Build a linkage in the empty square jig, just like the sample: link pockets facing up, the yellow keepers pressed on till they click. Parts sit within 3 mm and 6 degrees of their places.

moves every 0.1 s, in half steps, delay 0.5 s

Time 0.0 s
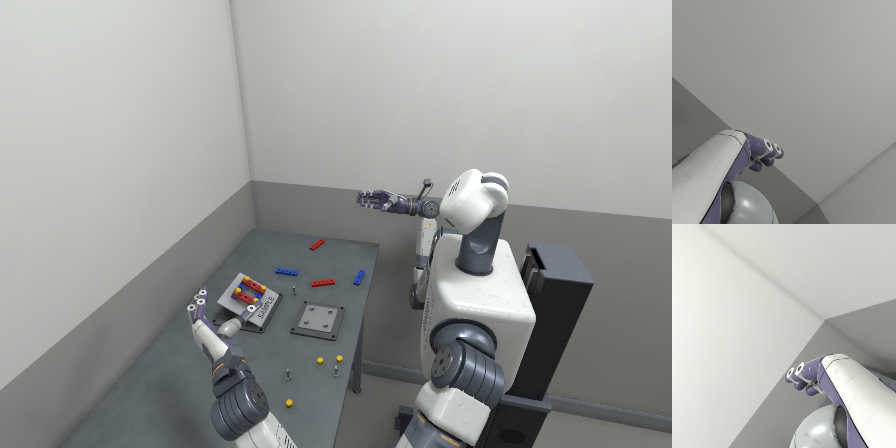C529 R531631532422489438439490578096t515488623i521606624m504606625r487607622l472604602e581713502 L445622391518487597598514484096t515512623i521394624m504394625r487393622l472396602e512691312

hold
Rm500498500
Ri498500500m500481499r500489501l500498501
Ri496500500m500456485r500458494l502476507
Ri495500500m502445462r502437467l506446496
Rm502459456r503450448l507439468
Ri498500500m502483469r502477457l505462455
Rl501489465
Rm500499494l500500486
Rm500500496r500500498l500501494
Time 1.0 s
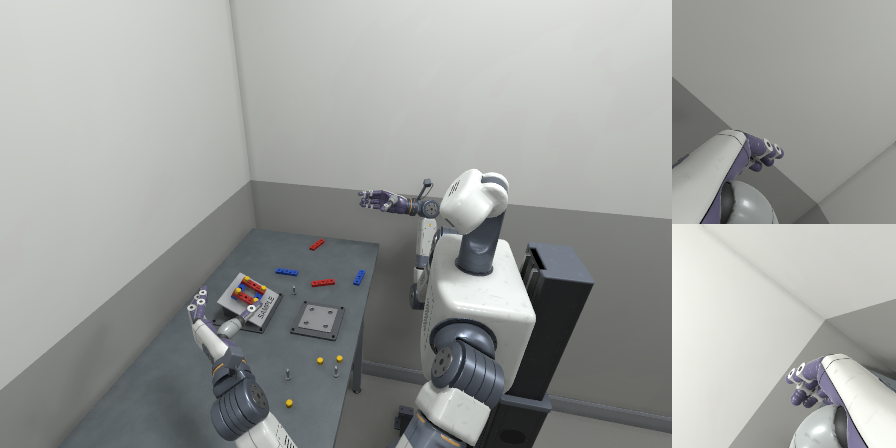C529 R531631532422489438439490578076t515488623i517605624m505552599r488550602l476562605e581713502 L445622391518487597598514483096t515512623i521394624m504394625r487393622l472396602e512691312

R500496500m500500497r500500498 L500496500
R500486500r500500498e500486500 L500486500e500486500
R500472500r500500498e500470498 L500472500e502470500
R500458500e500458500 L500458500e500458500
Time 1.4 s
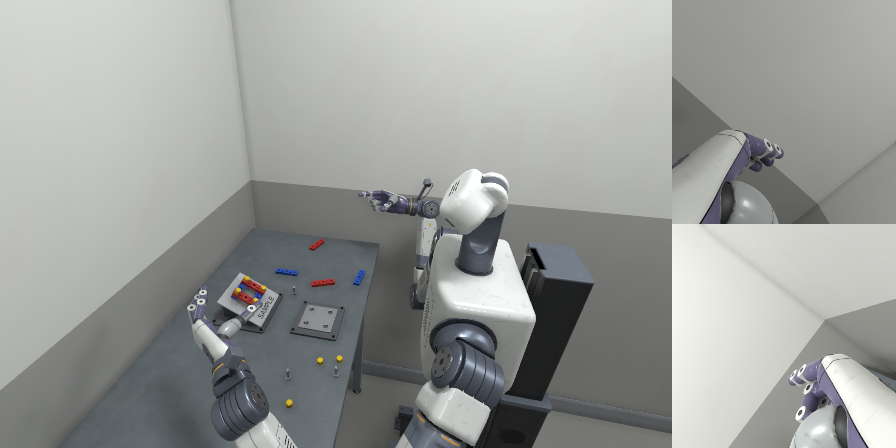C529 R531631532422489438439490578072t515488623i515605624m506544577r490539570l478538563e581713502 L445622391518487597598514483096t515512623i521394624m504394625r487393622l472396602e512691312

R500448500r500500498e501454508 L500448500e496452499
R500450500r500501499e501454508 L500450500e496454499
R500454500r500501499e501456504 L500454500e498456498
R500458500e500458500 L500458500e500458500
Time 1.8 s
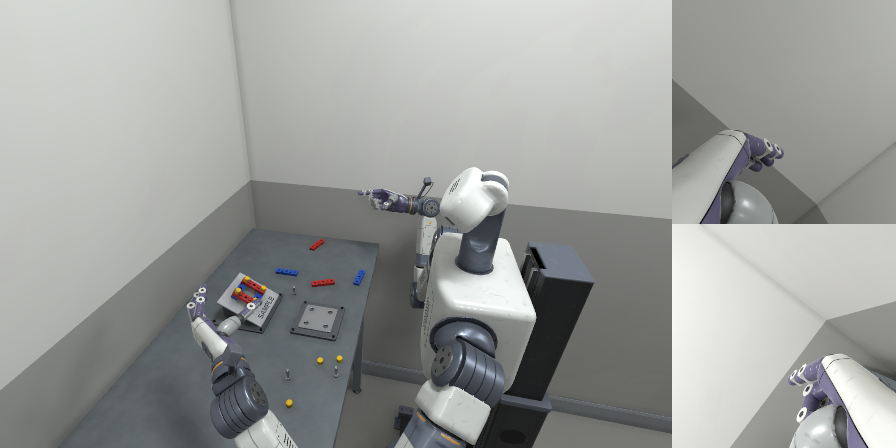C529 R531627532422489438439490578072t515488623i515605624m506544575r490539568l478539560e581710502 L445617391518487597598514483096t515512623i521394624m504394625r487393622l472396602e512688312

R500458500e500458498 L500460500e500458500
R500458500e500458500 L500458500e500458500
R500460500e500460498 L500460500e500460500
R500460500e500460498 L500460500e500460500
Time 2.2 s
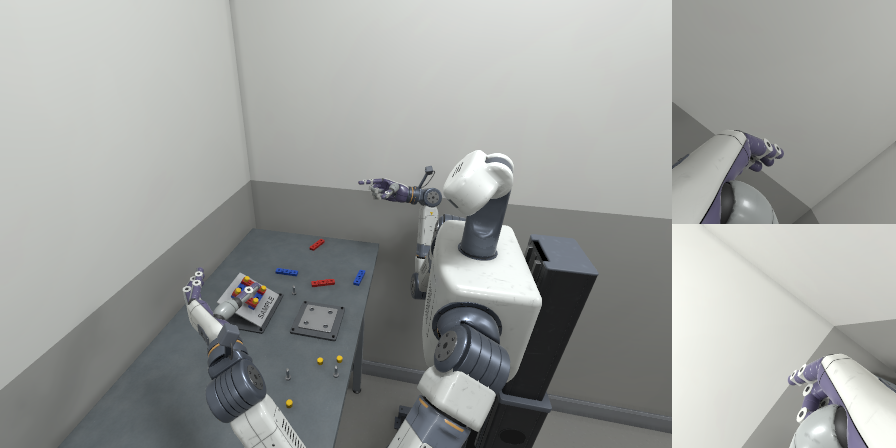C529 R531617532422489438439490578072t515488623i515605624m506544575r490540567l478539560e581700503 L445608391518487597598514483096t515512623i521394624m504394625r487393622l472396602e511678312

R500460500e500460498 L500460500e502460500
R500460500e500460498 L500460500e500460500
R500466500e499462492 L500466500e504464501
R500478500e498470486 L500476500e507472503
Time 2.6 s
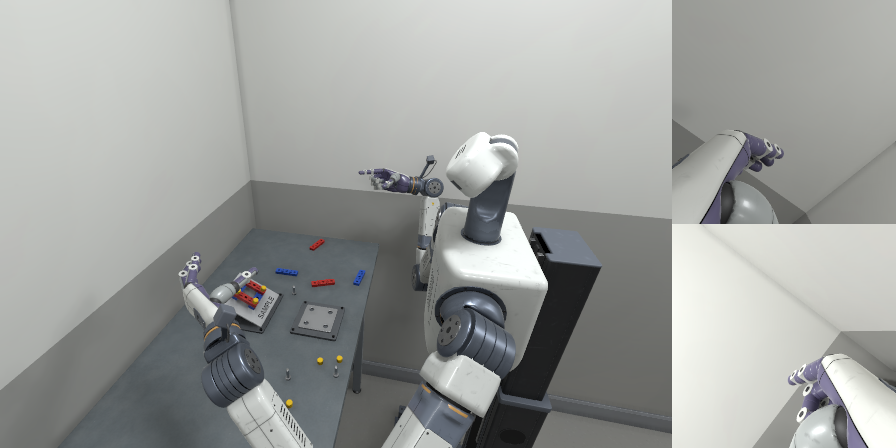C529 R531607532422489438439490578072t515488623i515605624m506544575r490540566l478539560e581691503 L445598391518487597598514483096t515512623i521394624m504394625r487393622l472396602e511669312

hold
hold
L500500500
hold
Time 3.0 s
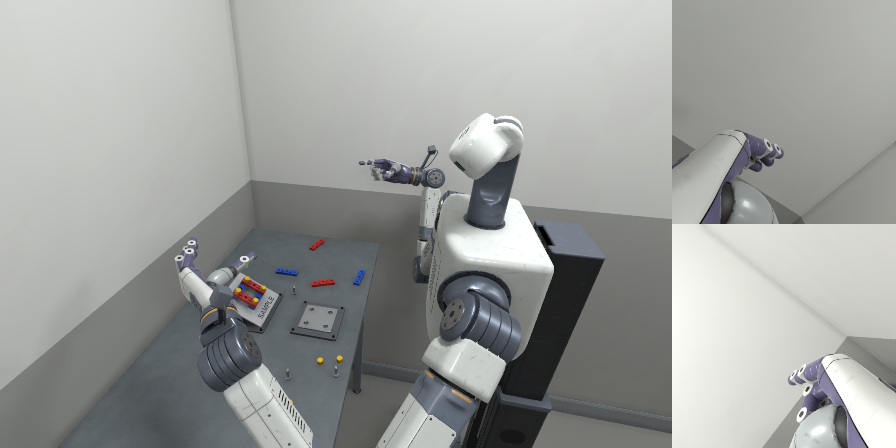C529 R531600532422489438439490578072t515488623i515605624m506544575r490540566l478539560e581682503 L445591391518487597598514483096t515512623i521394624m504394625r487393622l472396602e511660312

hold
R489480486495490507500t500508502i500493502
R477460471492478512500t500512501i500489501
R469452463488472514500t500511501i500488501
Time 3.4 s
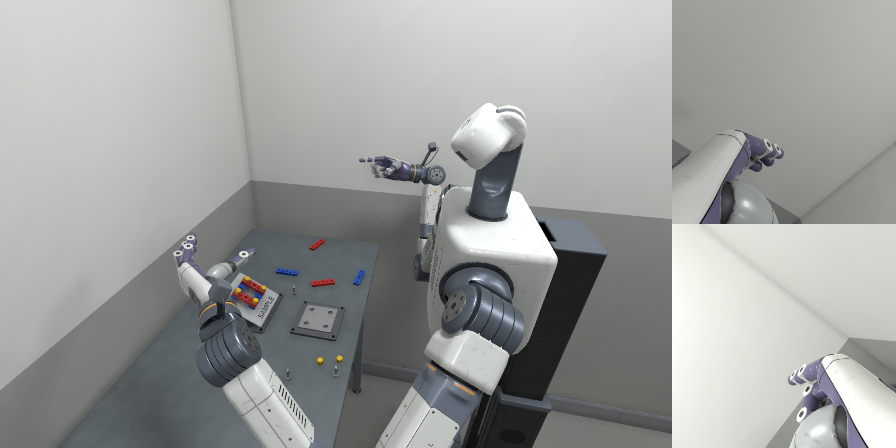C529 R531599532422489438439490578072t515488623i515605624m506544575r490540566l478539560e581680501 L445590391518487597598514484096t515512623i521394624m504394625r487393622l472396602e512659313

R469450459486470514500t500510498i500488495
R475450458486468514500t500509493i500488487
R479450457486468513500t500512486i500487483
R481452459484468511500t501511484i501490487
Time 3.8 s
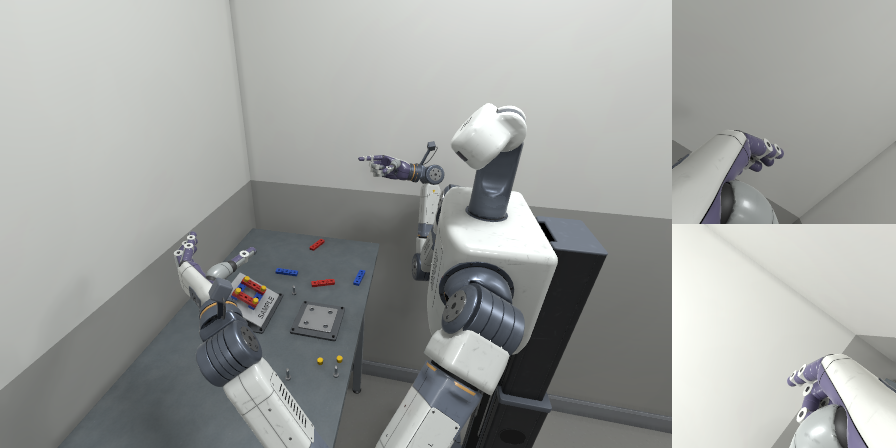C529 R529595528428483432433489574061t515495625i515598626m506544575r490540566l478539560e578680503 L446589391518487597598514484096t515512623i521394624m504394625r487393622l472396602e512659313

R481454459483468509500t501512489i501490495
R483456460485468507500t501512494i501490499
R485458460485466507500t500510498i501490500
R487460462485466505500t501509500i501495500
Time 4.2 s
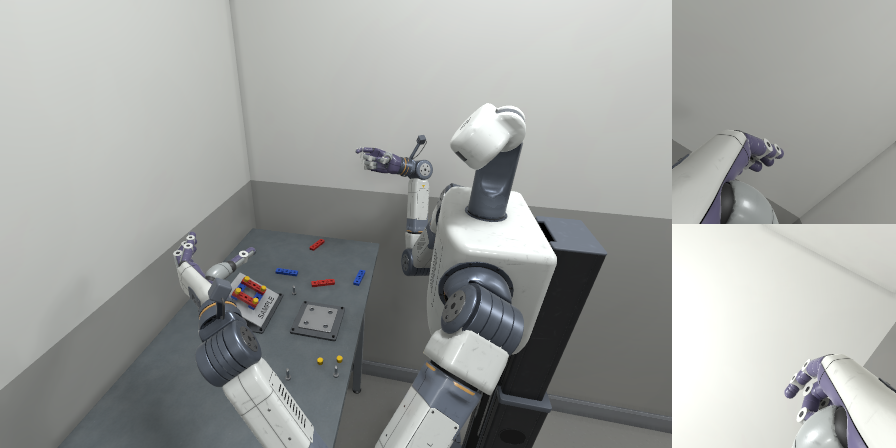C529 R524582518451468419417488555035t516511615i516579610m506544575r490540566l478539560e570677506 L445590391518487597598514483096t515512623i521394624m504394625r487393622l472396602e512659313

R489462461484466501500t500502500i500498499
R492464463484468499500t500503498i501492496m500500498r500500498l501500498e464486500
R492464463484466499500t500500499i500498500m501500500r500500499l501500500
R490466465483466497500t501502500m500500501
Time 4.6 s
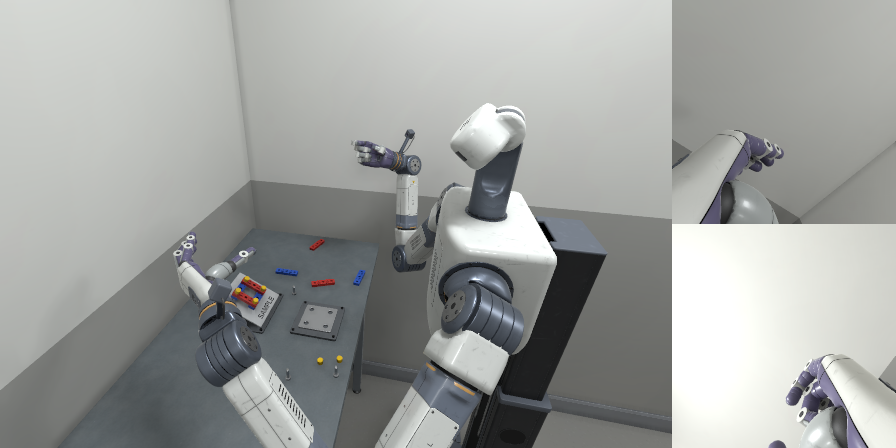C529 R521573510471457414408489537017t517524606i517568608m506544575r490540566l478539560e562674508 L445590391518487597598514483096t515512623i521394624m504394625r487393622l472396602e512659313

R490468467483466495500t501504499i501497500m499500500l500500499
R491472469485468494500t501512496i502489495m500500497r500500497l500500497
R491474471487470492500t500500501i500501501m501500500r500500501l500500501
R493484483491482493500i499505502m500500501l500500501
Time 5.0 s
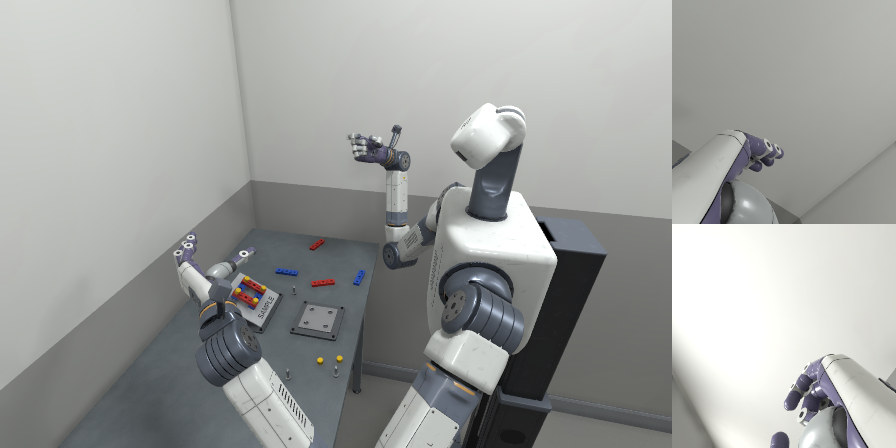C529 R520564500496446416401492510010t517528606i518563607m507544574r490540565l479539559e554671509 L445590391518487597598514483096t515512623i521394624m504394625r487393622l472396602e512659313

R497494494r500500502l500500502
hold
hold
hold
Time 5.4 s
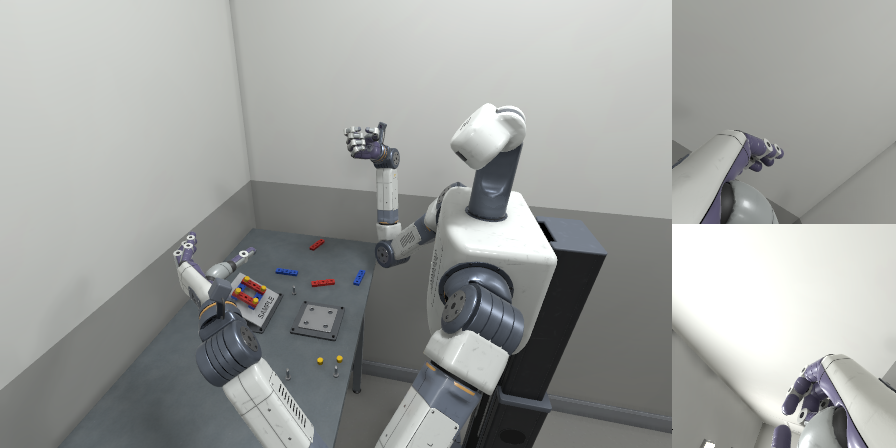C529 R518557494511437423401497488003t518534605i519559606m507543573r490540565l479539559e548668508 L445590391518487597598514483096t515512623i521394624m504394625r487393622l472396602e512659313

R502498498500498500500
R503494491500494500500
R502488486500486498500
R504484477497480496500e498488514
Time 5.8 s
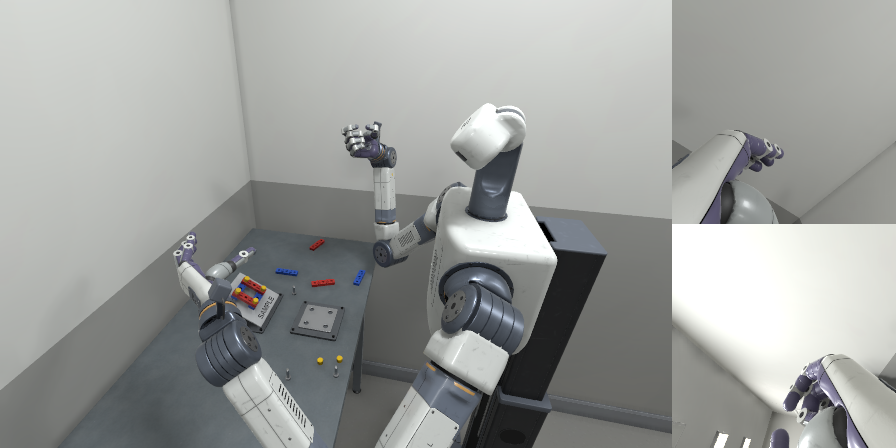C529 R518557494511436424401498487009t518530607i518564608m506543574r490540566l478539560e548668508 L445590391518487597598514483096t515512623i521394624m504394625r487393622l472396602e512659313

R505478469497474492500e502486522
R506474463496468488500e498480525
R507472458497462484500e495476529
R506472452497456480500e497472533
R504472449496452474500e498468535
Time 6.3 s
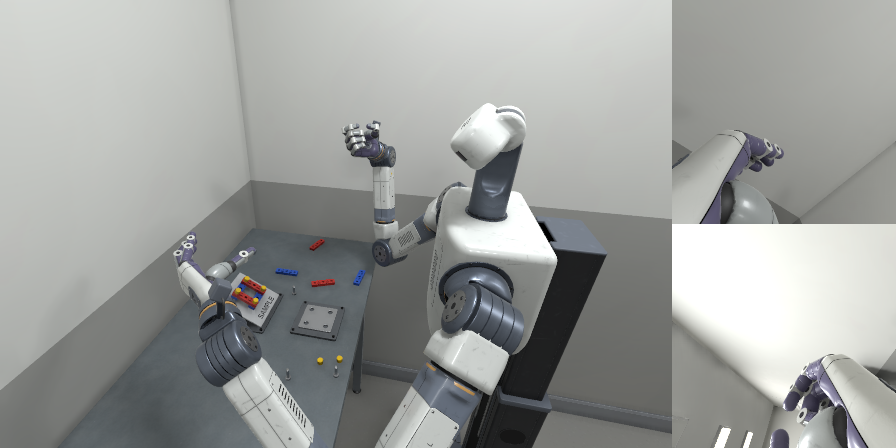C529 R519555492516435425402499480009t518530607i518564608m506543574r490540566l478539560e547666510 L445590391518487597598514483096t515512623i521394624m504394625r487393622l472396602e512659312

R501472447497448468500e498462539
R497474446497444460500e501458542
R489478445498444450500e503456542
R479484447496444442500e505452542
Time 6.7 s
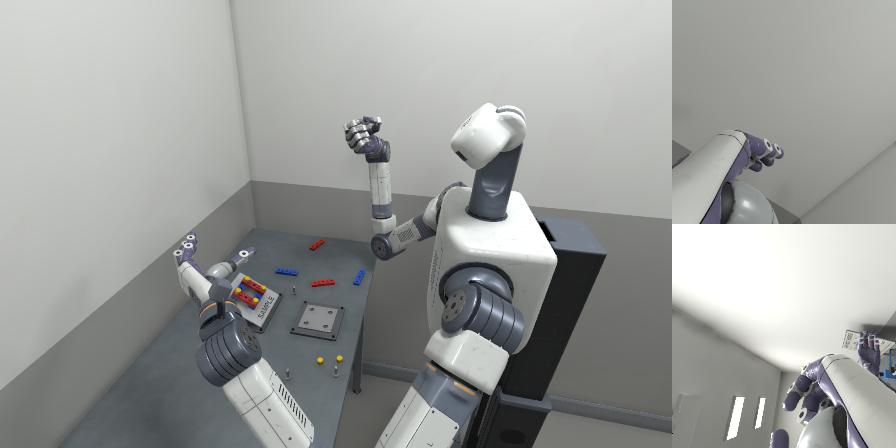C529 R521549484528431433411507456009t518530607i518564608m506543574r490540566l478539560e546661516 L445590391518487597598514483096t515512623i521394624m504394625r487393622l472396602e512659313

R469490446497446434500e510450545
R457498448498448425500e514446544
R445510452496452417500e519446543
R434522458495456410500e523446543
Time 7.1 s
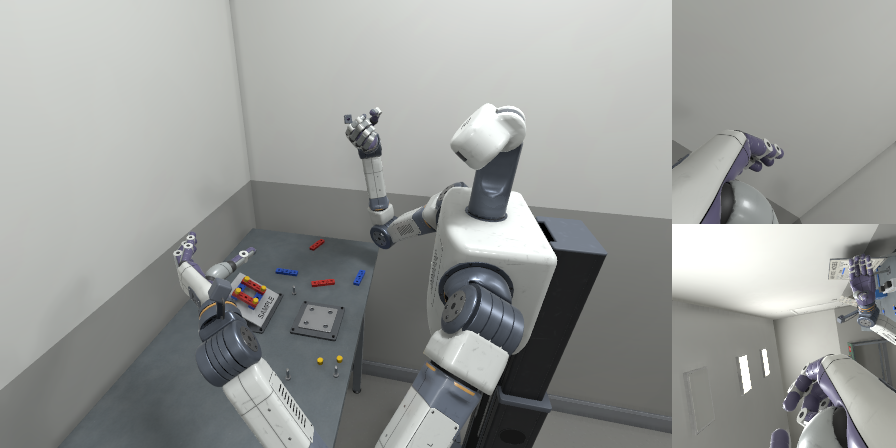C529 R520542471531419450445528421009t518530607i518564608m506543574r490540566l478539560e546652524 L445590391518487597598514484096t515512623i521394624m504394625r487393622l472396602e512659313

R423538466494462404500e527444540
R413554476491470398500e533444539
R407570487488478394500e537444536
R403588500484484393500e540446534
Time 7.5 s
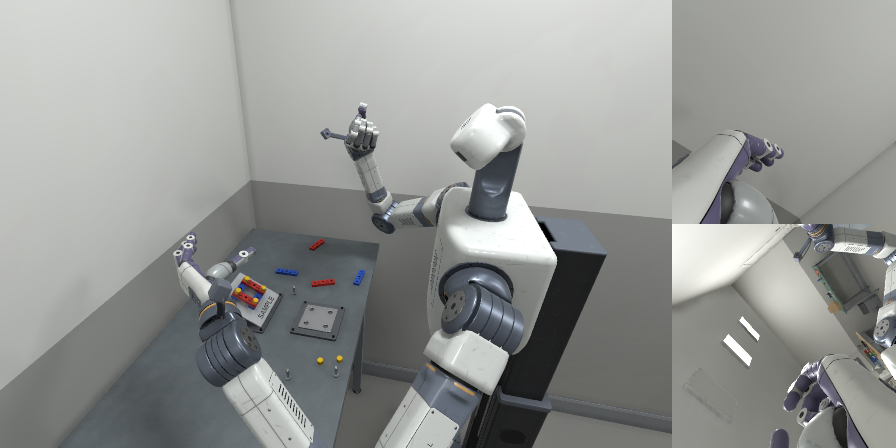C529 R510541460500409460500540409009t518530607i518564608m506543574r490540566l478539560e549641534 L445590391518487597598514484096t515512623i521394624m504394625r487393622l472396602e512659313

R401606513480494394500e539452528
R403624524479504398500e536458522
R408638534480512404500
R418654542480520406500
